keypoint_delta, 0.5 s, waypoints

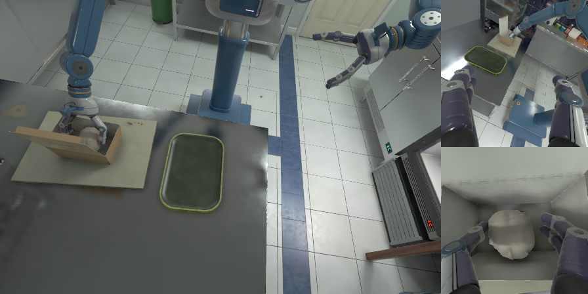R -363 673 411, -4 86 -52, -99 3 12, 86, tips 0 -52 146, 12 51 146, -12 51 146. L 342 366 535, -89 45 -5, -20 -29 94, 126, tips 0 75 145, 12 -74 147, -12 -74 147. Camera 1596, 11 85 52, 99 -13 0

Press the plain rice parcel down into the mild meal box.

R500501500495499500504499499t500501500i500501500m500500500 L500500500
